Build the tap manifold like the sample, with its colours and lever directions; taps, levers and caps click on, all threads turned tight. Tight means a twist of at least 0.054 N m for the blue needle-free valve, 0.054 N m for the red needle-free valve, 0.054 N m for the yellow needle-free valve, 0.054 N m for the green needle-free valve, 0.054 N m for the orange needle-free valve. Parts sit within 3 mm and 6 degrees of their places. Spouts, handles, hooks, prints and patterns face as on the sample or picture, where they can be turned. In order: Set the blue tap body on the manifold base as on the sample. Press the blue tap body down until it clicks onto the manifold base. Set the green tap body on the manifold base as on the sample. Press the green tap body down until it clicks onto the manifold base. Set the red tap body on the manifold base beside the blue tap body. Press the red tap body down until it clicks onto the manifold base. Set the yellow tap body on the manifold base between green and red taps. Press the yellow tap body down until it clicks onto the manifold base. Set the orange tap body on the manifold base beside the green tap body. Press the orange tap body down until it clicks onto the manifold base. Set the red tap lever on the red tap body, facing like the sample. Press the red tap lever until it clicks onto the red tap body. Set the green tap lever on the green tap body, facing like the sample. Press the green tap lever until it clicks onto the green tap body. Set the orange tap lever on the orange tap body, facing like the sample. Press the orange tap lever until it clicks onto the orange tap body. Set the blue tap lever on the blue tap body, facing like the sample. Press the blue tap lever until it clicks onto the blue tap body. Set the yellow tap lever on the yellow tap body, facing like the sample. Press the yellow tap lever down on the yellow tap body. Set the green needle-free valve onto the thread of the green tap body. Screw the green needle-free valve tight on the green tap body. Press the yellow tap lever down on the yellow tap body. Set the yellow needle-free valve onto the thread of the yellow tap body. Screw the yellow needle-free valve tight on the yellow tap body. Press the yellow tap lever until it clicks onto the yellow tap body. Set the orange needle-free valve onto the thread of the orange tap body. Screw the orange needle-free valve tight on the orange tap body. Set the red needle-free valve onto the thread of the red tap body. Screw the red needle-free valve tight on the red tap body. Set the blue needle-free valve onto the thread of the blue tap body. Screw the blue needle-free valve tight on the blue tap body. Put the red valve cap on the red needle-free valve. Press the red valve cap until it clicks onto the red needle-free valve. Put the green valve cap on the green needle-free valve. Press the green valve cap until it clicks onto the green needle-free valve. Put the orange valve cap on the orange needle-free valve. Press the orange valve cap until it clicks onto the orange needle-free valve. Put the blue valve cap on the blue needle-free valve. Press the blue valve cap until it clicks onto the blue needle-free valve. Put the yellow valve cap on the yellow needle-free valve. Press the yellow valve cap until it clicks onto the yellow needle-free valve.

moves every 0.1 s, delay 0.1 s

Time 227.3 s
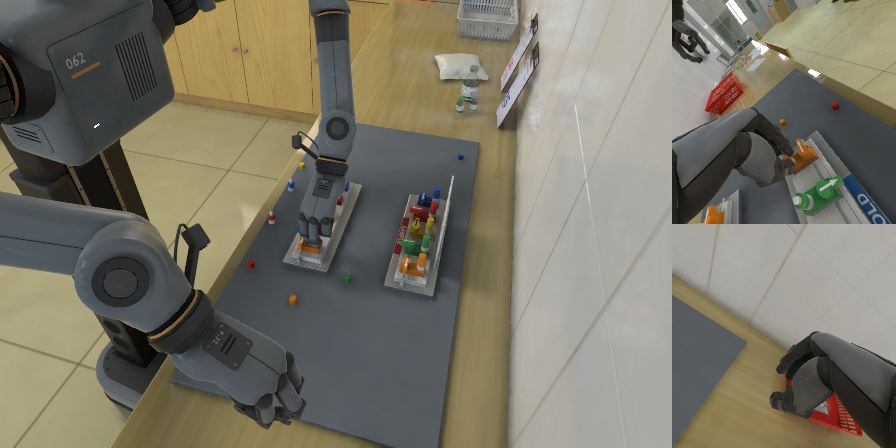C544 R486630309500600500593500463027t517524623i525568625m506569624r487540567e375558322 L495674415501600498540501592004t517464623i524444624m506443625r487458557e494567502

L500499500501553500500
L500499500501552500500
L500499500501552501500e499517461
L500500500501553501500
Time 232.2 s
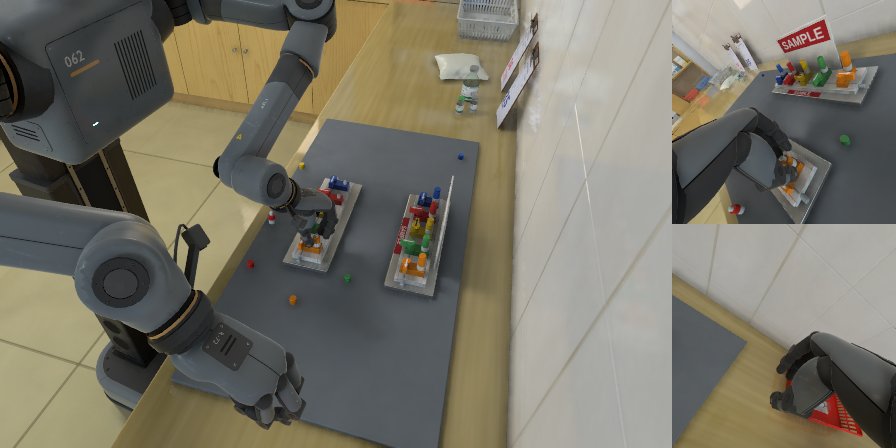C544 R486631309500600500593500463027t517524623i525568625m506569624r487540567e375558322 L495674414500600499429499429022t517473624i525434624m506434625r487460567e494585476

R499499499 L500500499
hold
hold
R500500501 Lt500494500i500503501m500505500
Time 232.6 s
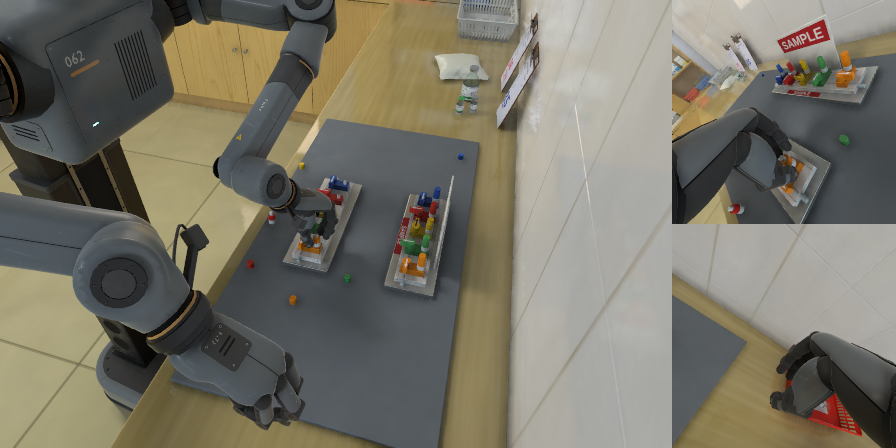C544 R486630309500600500593500463027t517524623i525568625m506569624r487540567e375558322 L495674414500600499429499429022t517473624i525434624m506434625r487460567e494585475

hold
Lt500495500i500504500m500506500
Lt500495500i499506500m500506500
Lt500495500i499506500m500506500
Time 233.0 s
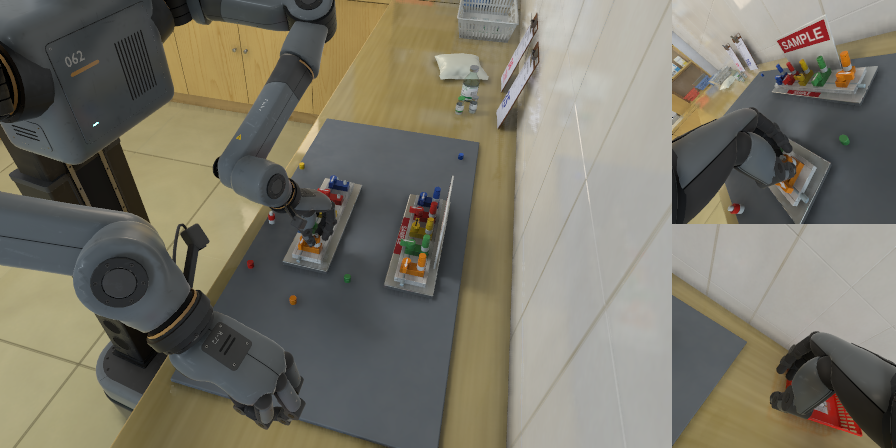C544 R486630309500600500593499463027t517524623i525568625m506569624r487540567e375558322 L495674414500600499429499429012t517467624i525438625m506439625r487460567e494585475

Lt500500499i499506500m500501500
Lt500498499i500503499m500502499
Lt501487496i500506498m500507497r500500499
Lt502478493i499509496m500511495r500500497
Lt503477492i499510496m500511495
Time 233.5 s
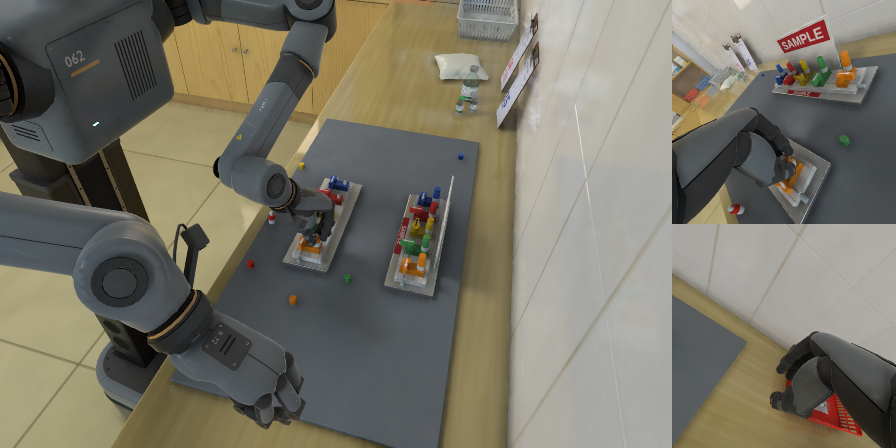C544 R486630309500600500593500463027t517524623i525568625m506569624r487540567e375558322 L496674414500600499429499429007t517466624i524443625m506442625r487460566e494585475

L499499500500505500500t502479492r500500497
L500499500500515500500r500500497
L500499500500528500500r500500497
L500499501500541500500r500500497e503482519
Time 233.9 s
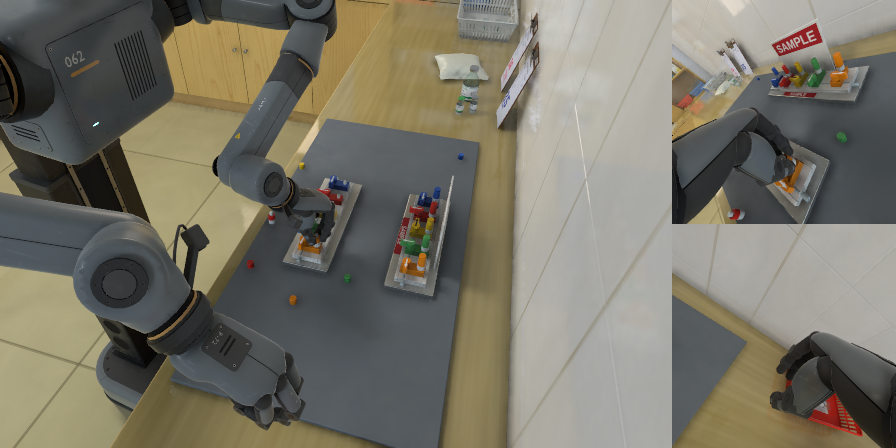C544 R486631309500600500593500463027t517524623i525568625m506569624r487540567e375558322 L495674414500600499422499437005t517464623i524443625m506442625r487460562e494584476

L500499501500550500500t502479492i499510496m500512494r500500497
L500499501500553500500t503476490i499511495m500513493e502476531
R501499501 L500499501500553500500t503473489i499513495m500514493r500499498
L500499501499553500500t503472488m500515493e498480537
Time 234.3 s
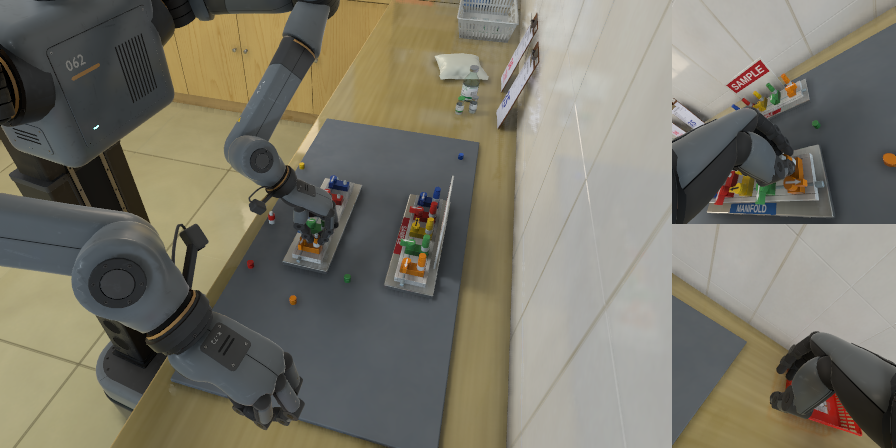C544 R486630309501600500593499463027t517524623i525568625m506569624r487540567e375559322 L495674414500600500400500501005t517464623i524443624m506442625r487460559e496576487

L499499501499553500500i499513495r500499499e496491542
L500499501500553500500r500499499
R500500499 L500500500500554500500
L500499500499554500500
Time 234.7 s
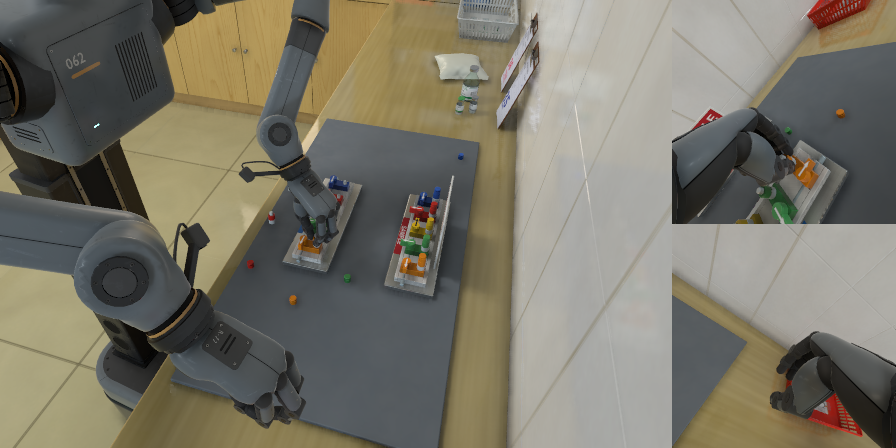C544 R486630310500600500593500464027t517524623i525568625m506569624r487540567e375558322 L495674414501600500431501572004t517464623i524443624m506442625r487459557e494570502

L500499501500553501500
L501499500500553501500
L500500500500553501500e503500485
R499500500 L500500500500553501500
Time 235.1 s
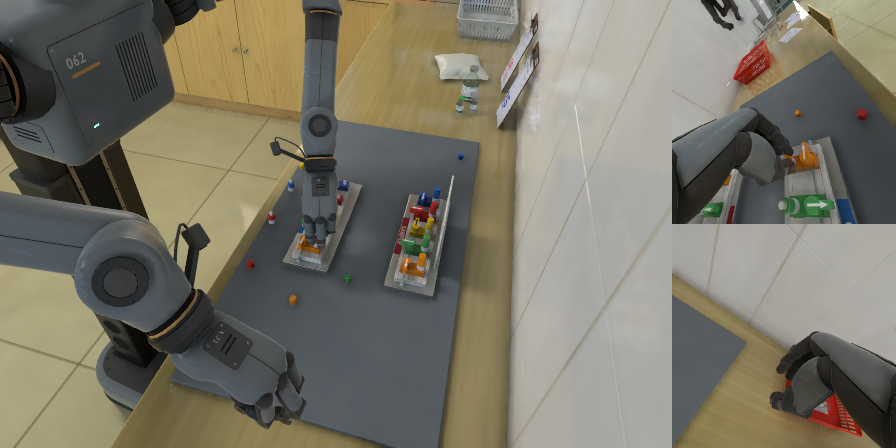C544 R486630309500600500593499464027t517524623i525568625m506569624r487540567e375558322 L495674415501600499504501600004t517464624i524444624m506443625r487458557e493567505

L500500500501553501500
L500499500500553500500
L500499499500553500500
L500500499501553500500
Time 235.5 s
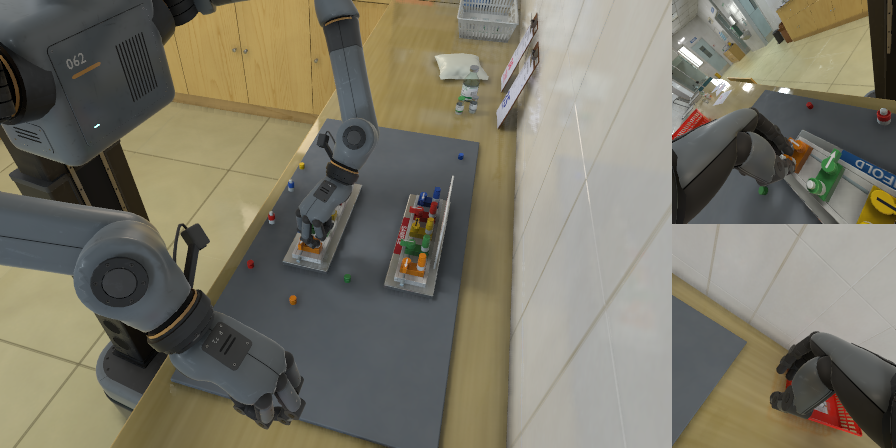C544 R486630309500600500593500463027t517524623i525568625m506569624r487540567e375559322 L495674415501600498575500567004t517464624i524443624m506443625r487458557e495570493

R500499501 L500499499501552500500
L500499500501552500500e494513458
Re501499500 L500499500501546500500e494515468
L499499501501535500500t496474488i499516493r500499499
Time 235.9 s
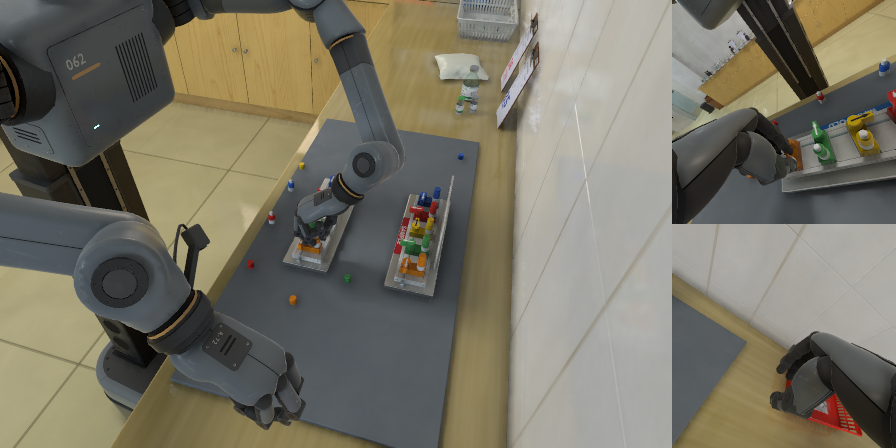C544 R486631309500600500593500463027t517524623i525568625m506569624r487540567e375559322 L496674414500600498600499494003t522463623i525442625m506444625r487458557e494576475

L499499502501521500500
L499499502500509500500
Lt492475488i499518493m500510493
hold
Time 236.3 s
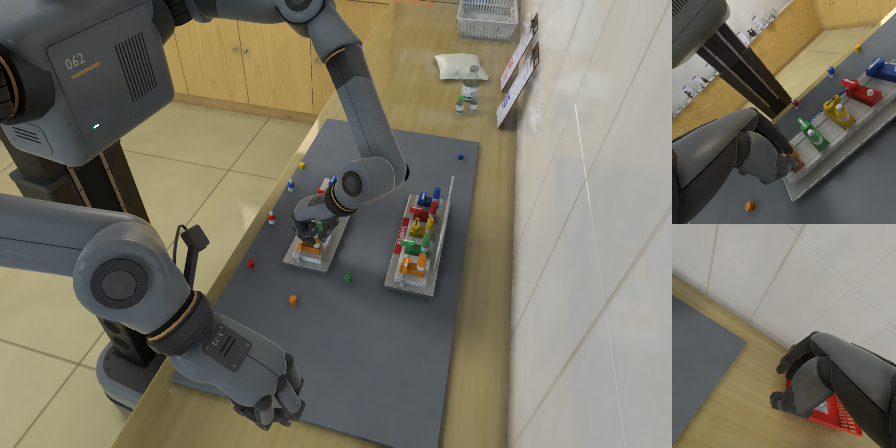C544 R486631309500600500593500463027t517524623i525568625m506569624r487540567e375558322 L495675414500600498591499460002t524462623i525441625m506446624r486457556e492578468

R500499501
Lt495488495i499509497m500505497
Lt500501500i500501500m500501500
Li500499500m500499500
Lt499501500i500498500m500498500
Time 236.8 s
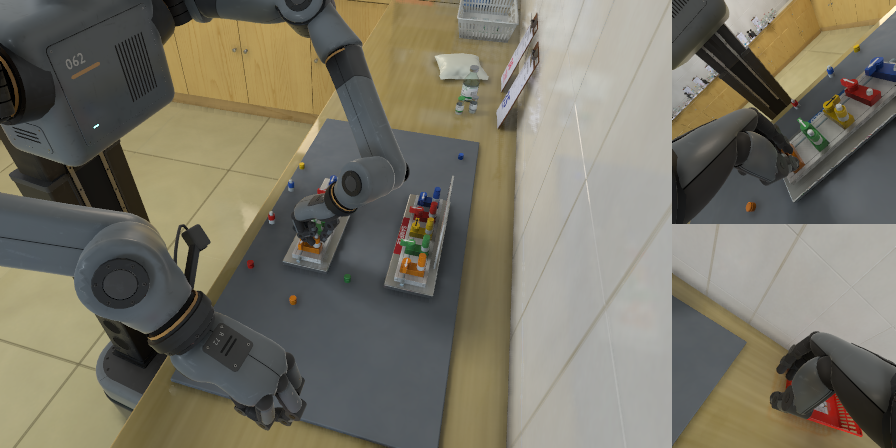C544 R486630309500600500593500463027t517524623i525568625m506569624r487540567e375558322 L495675414500600498591500459004t525464623i525440625m506446624r486457556e492578468

Lt499501500i500498500m500497500
R499500500 Lt499502500i500497500m500497500
Lt496506500i500495500m500490500r500501504
Lt493507500i500497500m500489500r500503506
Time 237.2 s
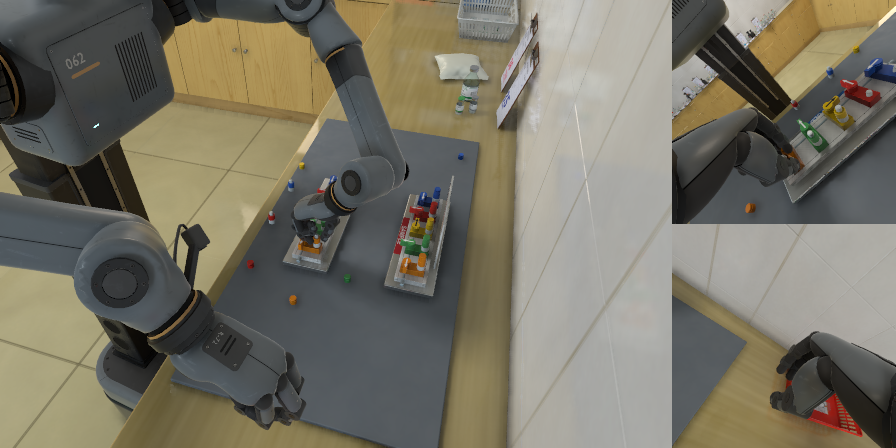C544 R486630309500600500593500464027t517524623i525568625m506569624r487540567e375558322 L495674414500600498591500459010t524466623i525437625m506443624r486457556e492578469

Lt494504500m500491500r500502508
Li500501499m500497500
L500498499t498504500i500496499m500494500r500500504
L500494499t499504500m500494501
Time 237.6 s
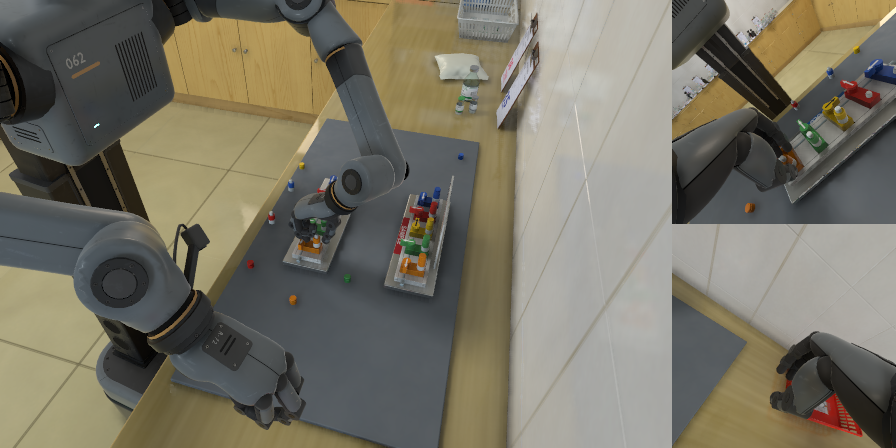C544 R486630309500600500593500464027t517524623i525568625m506569624r487540567e375558322 L495674414500600498592499460020t518471623i525435625m506434624r487460564e492578469

L498488501500498500500m500496500r500500502
L497482503500496500500m500500501
L493483508500488500500m500502500
L486489515500476500500
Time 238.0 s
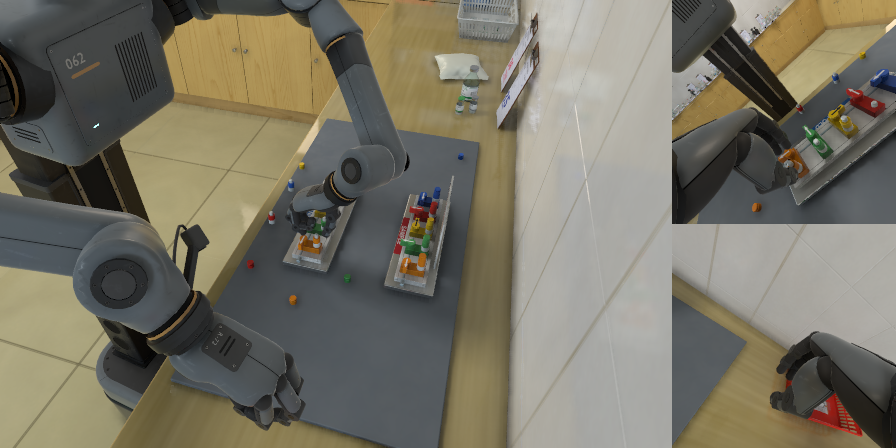C544 R486630309500600500593500463027t517524623i525568625m506569624r487540567e375558322 L495668415500600498593499464028t517475623i526431624m506429625r487460567e493575471

L480496522500466501500
L477500526500459501500e502485555
R501499502 L476504527500456501500
L475507527500456500500
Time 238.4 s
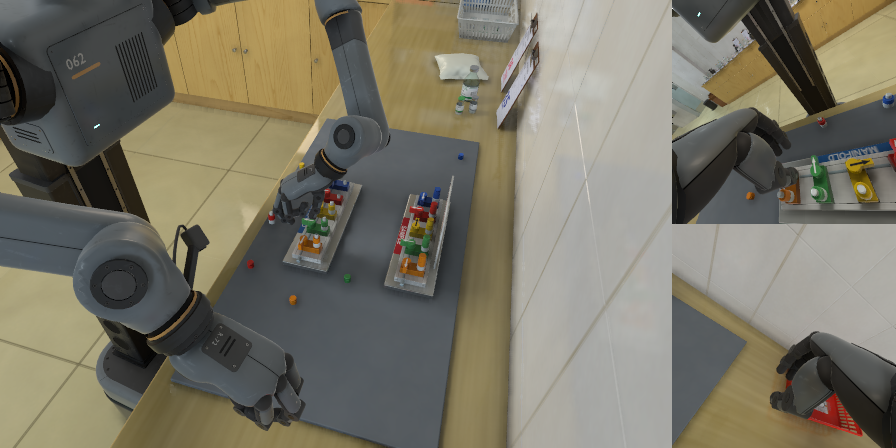C544 R486631309500600500593500463027t517524623i525568625m506569624r487540567e375558322 L486667424501600499599500516028t517475623i526431624m506431625r487460567e495568490

L474509527500456500500e489501562
R499500499 L474510526499457501500e484506563
L476512526499458501500e480508557
R499500500 L477513525500459500500e479506546
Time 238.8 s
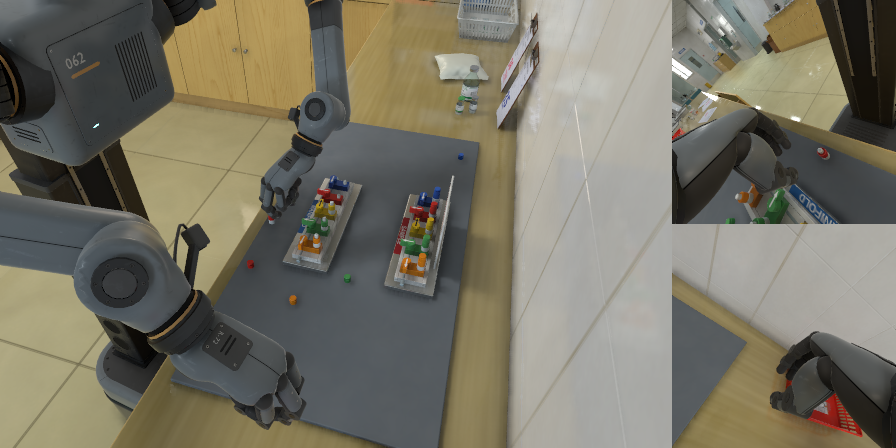C544 R486630309500600500593500464027t517524623i525568625m506569624r487540567e375558322 L476671436501600499568500573028t517475623i526431624m506431625r487460567e490567516

L481511519500466500500e483502533
L488508512499478500500e489501518
L494505506500488500500e495501508
L498502502e498501504
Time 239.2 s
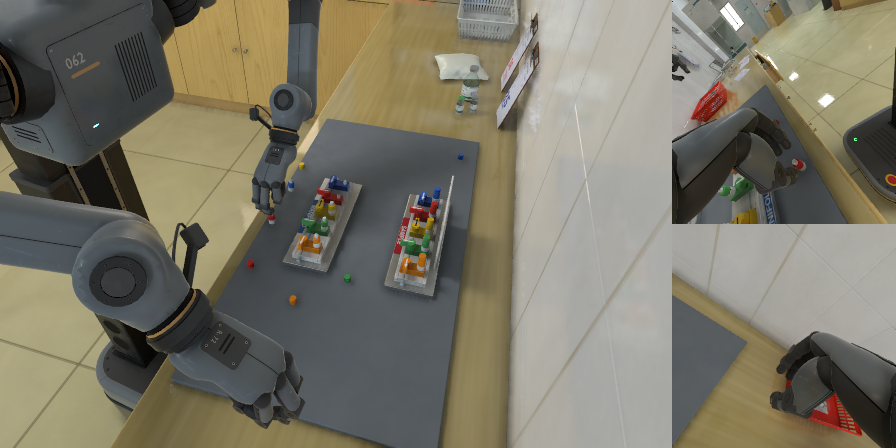C544 R486630309500600500593499463027t517524623i525568625m506569624r487540567e375558322 L469675444501600499531501595028t517475623i526431624m506431625r487460567e483568530

L500501501500499500500
hold
L500499500
L500501499
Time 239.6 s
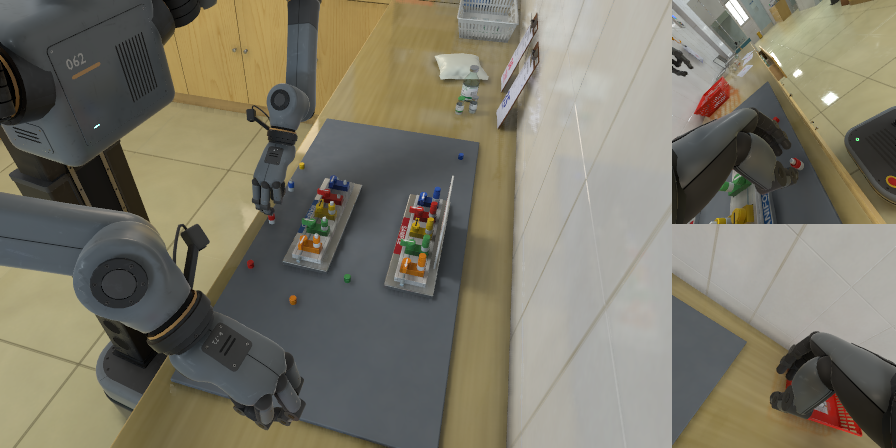C544 R486630309500600500593500463027t517524623i525568625m506569624r487540567e375559322 L469676444501600499529501596028t517475623i526431624m506431625r487460567e482569532

R500500501 L499504498
L500508497
L500511497
L499513498
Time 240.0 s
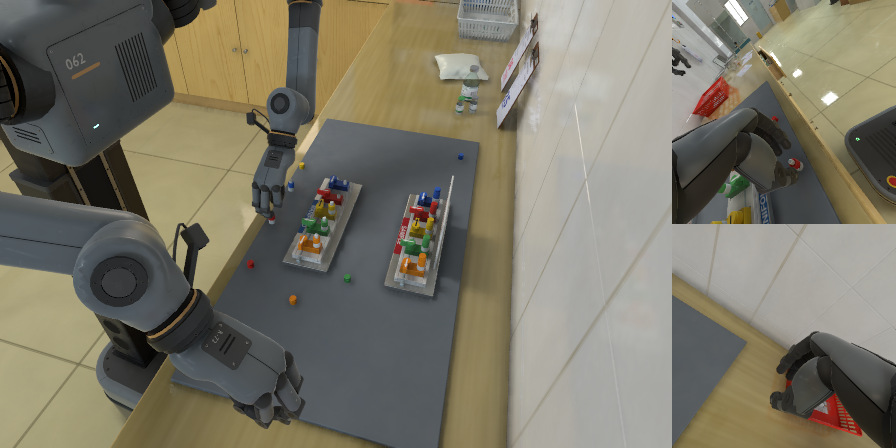C544 R486630310500600500593499463027t517524623i525568625m506569624r487540567e375558322 L469678443501600499529501596028t517475623i526431624m506431625r487460567e483570530

R500500500 L499513499
L500511500t500495500i500504500m500505500
L500508501
R500500500 L500504500i500504500m500505500
